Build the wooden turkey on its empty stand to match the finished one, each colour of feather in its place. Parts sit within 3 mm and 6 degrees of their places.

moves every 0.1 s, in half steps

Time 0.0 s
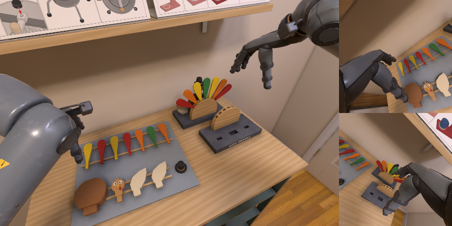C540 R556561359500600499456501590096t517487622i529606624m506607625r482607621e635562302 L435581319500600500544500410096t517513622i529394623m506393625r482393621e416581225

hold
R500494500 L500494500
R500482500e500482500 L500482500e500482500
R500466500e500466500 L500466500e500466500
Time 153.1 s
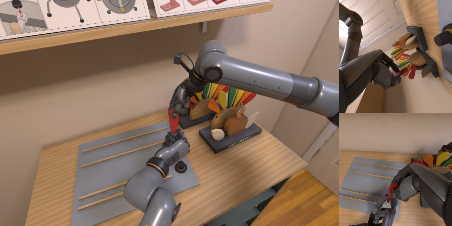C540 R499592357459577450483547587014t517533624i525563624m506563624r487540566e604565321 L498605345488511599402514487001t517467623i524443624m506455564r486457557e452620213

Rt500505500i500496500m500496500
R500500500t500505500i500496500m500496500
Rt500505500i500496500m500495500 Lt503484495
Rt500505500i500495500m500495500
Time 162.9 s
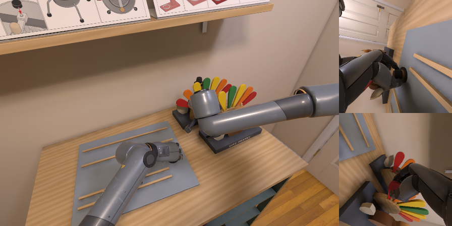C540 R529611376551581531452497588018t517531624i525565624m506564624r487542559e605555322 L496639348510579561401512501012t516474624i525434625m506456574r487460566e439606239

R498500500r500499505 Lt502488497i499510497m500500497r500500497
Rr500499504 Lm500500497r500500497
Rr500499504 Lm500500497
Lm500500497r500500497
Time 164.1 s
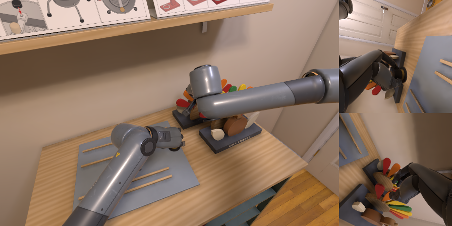C540 R528593375546584528453497588026t516526624i525568624m506568624r487541566e608547321 L499618348510579560401512501012t516473623i525435625m506456564r487459557e437601243

R586438518488500520500 L561416502
R588444518488502520500 L563418503
R582442517490502520500 L559420502
R583444515489502522500 L560424506500500498500
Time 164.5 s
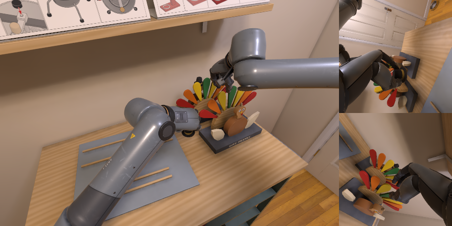C540 R547580379533592520454497589026t516526624i525568624m506568624r487541566e626541311 L513600349510579560401511501012t516473623i525435625m506455564r487458557e440596254

R589450514487502524500 L567432514
R594460511485502525500 L578446526
R597476504484502527500 L584464538
R598486500484502529500 L585476546
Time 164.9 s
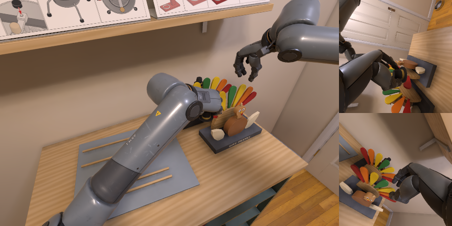C540 R566572380514598510456498590026t516526624i525568624m506568624r487541566e641535296 L529588354510580560401512501012t516473623i525435625m506455564r487458557e449589267

R595492495483502531500 L584482548
R591496492483502531500 L584484550
R591496492483502531500 L583486552e564454546
R583498494484500529500 L583486552e552432545
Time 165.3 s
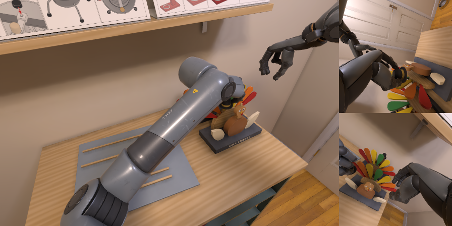C540 R586570379491600498457498590026t516526624i525568624m506568624r487541566e649529281 L547584365510580560401512501012t516473623i525435625m506455564r487458557e464580278

R568500496485500523500 L583486552e548414543
R550500496489502516500 L574490548e556424534
R533498497494502511500 L559496541t504489498r500499500e559450520
R517498497496500507500 L540506526
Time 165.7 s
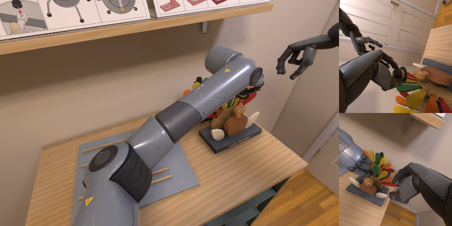C540 R598570378477597490458499591026t516526624i525568624m506568624r487541566e650528276 L564583376510580560401511501012t516473623i525435625m506455564r487458557e476565286

R505498497 L518518512
L505520505
L500514502500498498500
L498506502
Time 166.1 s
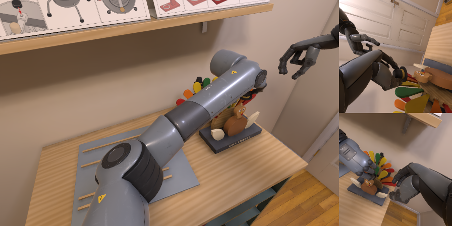C540 R599570378476596489458499591026t516526624i525568624m506568624r487541566e650527276 L567586377510580560401512500012t518473624i525435625m506455564r486457557e480565286

hold
hold
R500500500 Lt501489497
hold
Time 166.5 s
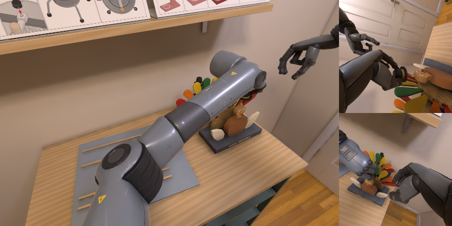C540 R599570378476596489458499591026t516526624i525568624m506568624r487541566e650528276 L567586377510579560401512500012t518473624i525435625m506455564r486457557e480566286

L496500499
hold
L498498500
hold
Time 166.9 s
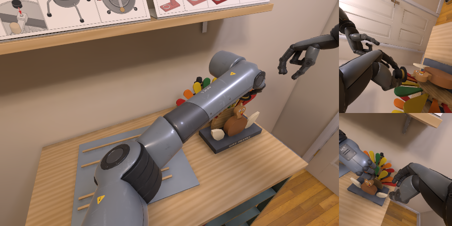C540 R599570378476596489458500591026t516526624i525568624m506568624r487541566e650528276 L566586377510579560401512500012t517473623i525434625m506455564r486457557e479566286

hold
hold
L498502498
L498506498502500502500
L498510498
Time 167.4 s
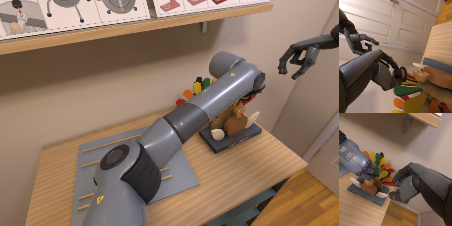C540 R599570378476596489458500591026t516526624i525568624m506568624r487541566e650528276 L566587377509579560401512500012t517473623i525434625m506455564r486457557e479566286

L498510498502500502500
L498512498504500503500
L498510498504500503500
L498510498502500502500
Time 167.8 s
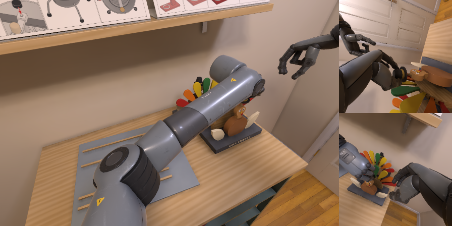C540 R599570378476596489458500591026t516526624i525568624m506568624r487541566e650528276 L566589377508578562400510500012t517473623i525434625m506455564r486457557e478567285

L498510498501500504500
L498510498
L498510498502500502500
L498512500
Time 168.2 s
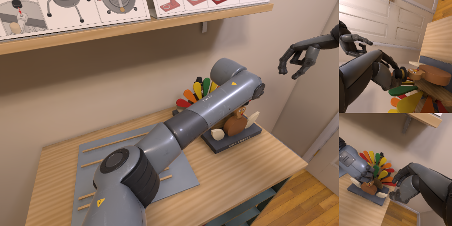C540 R599570378476596489458500591026t516526624i525568624m506568624r487541566e650528276 L565592377506578563400507500012t517473623i525434625m506455564r486457557e478568285

L498510500
L500508500
L500508500
L500508500
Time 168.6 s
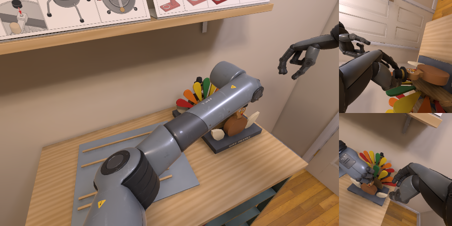C540 R599570378476596489458500591026t516526624i525568624m506568624r487541566e650528276 L565594377506578563400507500012t517473623i525434625m506455564r486457557e478569285

L500508498
L500508498
L500508500
L500510500
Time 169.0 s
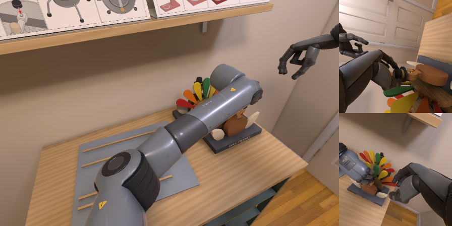C540 R599570378476596489458500591026t516526624i525568624m506568624r487541566e650528276 L565596377506578563400508500012t517473623i525434625m506455564r486457557e478570285

L498508500
L498506500
L498506500
L500508500
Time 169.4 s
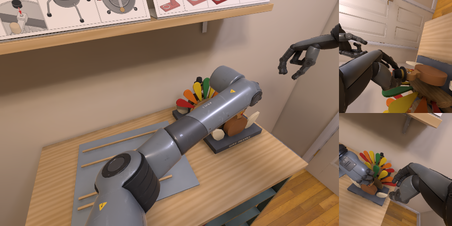C540 R599570378476596489458499591026t516526624i525568624m506568624r487541566e650528276 L565597377506578563400508500011t516473623i525434625m506455564r486457557e478571285

L500506500
L500500500
hold
hold
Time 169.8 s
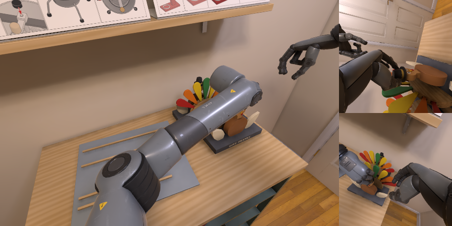C540 R599570378476596489458500591026t516526624i525568624m506568624r487541566e650528276 L565597377506578563400508500011t516473623i525434625m506455564r486457557e478571285

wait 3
L498500500t502491498i499509498
Lt501496499i500504499
Lt500501500i500500499
Li500499500
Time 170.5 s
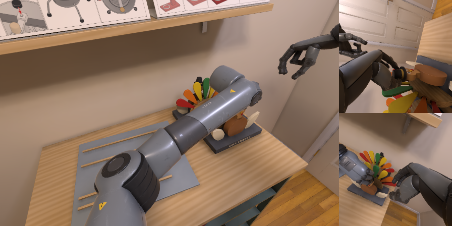C540 R599570378476596489458500591026t516526624i525568624m506568624r487541566e650528276 L565597377506578563400508500013t516474623i525433624m506455564r486457557e478571285

Lt500502500i500498500
Lt500502500i500498500
L500498500t500504500i500496500
L500494500t501510500i501491500m500501505r500502504
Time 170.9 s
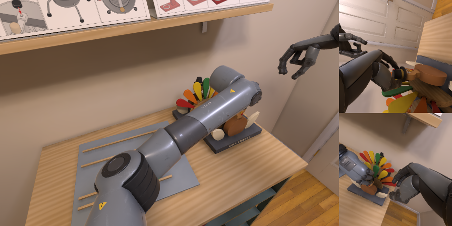C540 R599570378476596489458500591026t516526624i525568624m506568624r487541566e650528276 L565597377506578563400507500018t516477623i526430625m506455564r486457557e478571285

L500478500t501511500i501490500m500500506r500501505
L497462495i501492500m500500506r500501505
L479458471m500500506r500501505
L458462445m500501505r500501505
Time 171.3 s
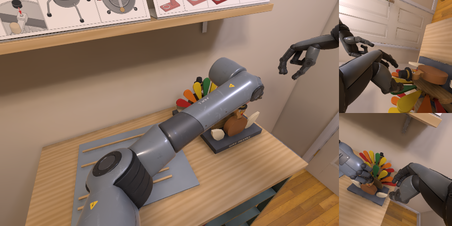C540 R599570378476596489458500591026t516526624i525568624m506568624r487541566e650528276 L563589372506578563400507500032t516486623i527421625m506456572r487459563e474569285

L443478427m500501504r500501504
L440490423
L440496423m500500501
L442498423
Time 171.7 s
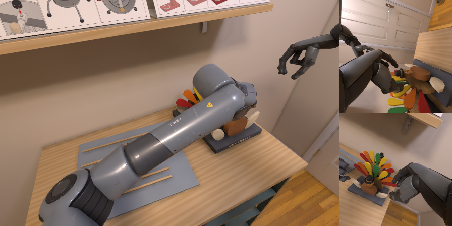C540 R599570378476596489458500591026t516526624i525568624m506568624r487541566e650528276 L549587356506577563400508500032t516487623i527420625m506457575r487460566e457575278

L452500433
L462500447
L473500464
L482500478
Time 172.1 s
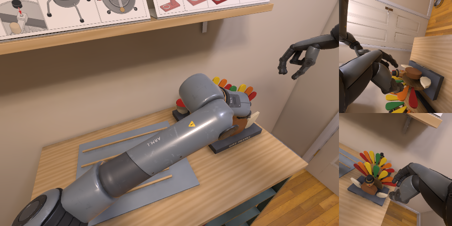C540 R599570378476596489458499591026t516526624i525568624m506568624r487541566e650528276 L542586345506577563400508500032t516487623i527420625m506456575r487460566e446579271

L492500488
hold
hold
hold
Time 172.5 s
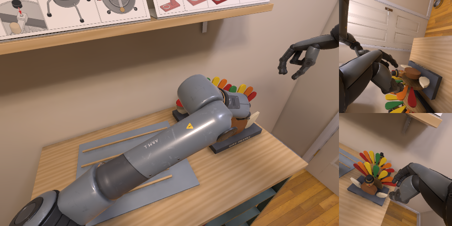C540 R599570378476596489458500591026t516526624i525568624m506568624r487541566e650528276 L541587344506578563400507500032t516487623i527420625m506456575r487460566e445579270

hold
hold
hold
hold
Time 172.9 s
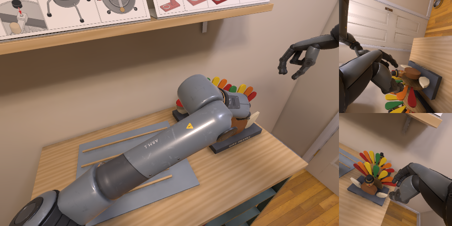C540 R599570378476596489458500591026t516526624i525568624m506568624r487541566e650528276 L541587344506578563400507500032t516487623i527420625m506456575r487460566e445579270

done
